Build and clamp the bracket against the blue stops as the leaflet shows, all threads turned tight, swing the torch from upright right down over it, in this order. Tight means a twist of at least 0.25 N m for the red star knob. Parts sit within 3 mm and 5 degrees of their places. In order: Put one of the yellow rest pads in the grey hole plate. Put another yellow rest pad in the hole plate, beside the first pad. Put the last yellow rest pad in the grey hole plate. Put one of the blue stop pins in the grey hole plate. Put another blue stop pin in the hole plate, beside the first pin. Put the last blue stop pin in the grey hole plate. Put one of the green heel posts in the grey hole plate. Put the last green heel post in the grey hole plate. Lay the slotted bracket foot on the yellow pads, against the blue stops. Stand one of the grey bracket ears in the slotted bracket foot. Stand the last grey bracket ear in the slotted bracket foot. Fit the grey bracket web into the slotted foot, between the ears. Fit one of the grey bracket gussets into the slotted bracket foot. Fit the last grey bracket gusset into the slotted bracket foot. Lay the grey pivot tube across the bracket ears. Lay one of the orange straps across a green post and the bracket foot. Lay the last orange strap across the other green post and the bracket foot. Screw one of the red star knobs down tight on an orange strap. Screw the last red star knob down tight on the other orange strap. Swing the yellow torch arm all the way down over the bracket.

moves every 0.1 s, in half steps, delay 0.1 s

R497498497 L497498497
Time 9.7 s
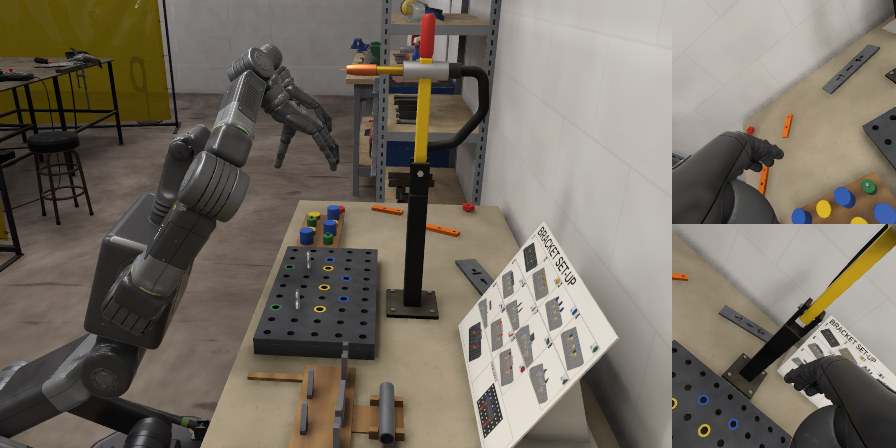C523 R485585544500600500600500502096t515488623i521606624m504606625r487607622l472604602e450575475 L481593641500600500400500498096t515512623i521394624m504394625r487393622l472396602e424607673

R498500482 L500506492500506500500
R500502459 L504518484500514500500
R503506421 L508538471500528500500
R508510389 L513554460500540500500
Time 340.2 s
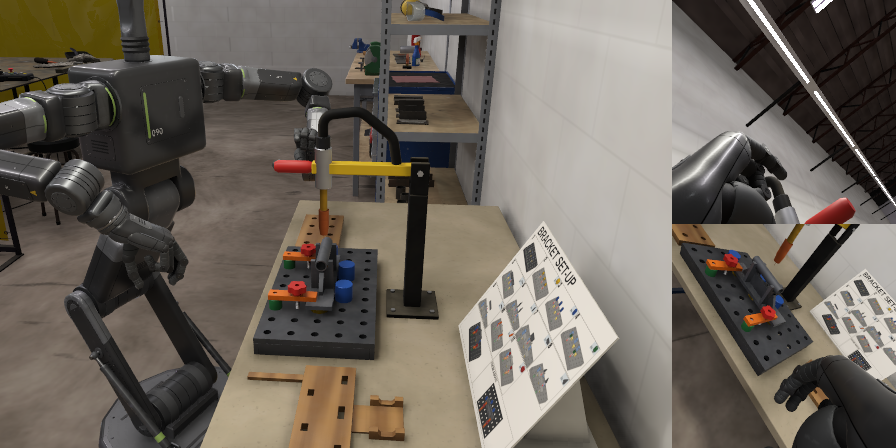C523 R419622482500600500593500536042t515518624i524575625m506575625r490540566l478539559e323561486 L479590583492500400502600500032t515486624i515420626m507457574r490459566l479461560e484570693

hold
hold
hold
hold
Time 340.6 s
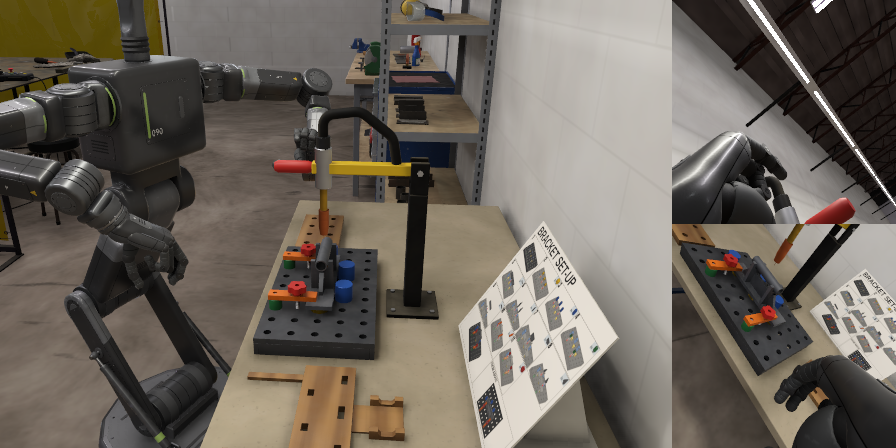C523 R419622482500600500593500536042t515518624i524575625m506575625r490540566l478539559e323561486 L479590583492500400502600500032t515486624i515420626m507457574r490459566l479461560e484570693

done
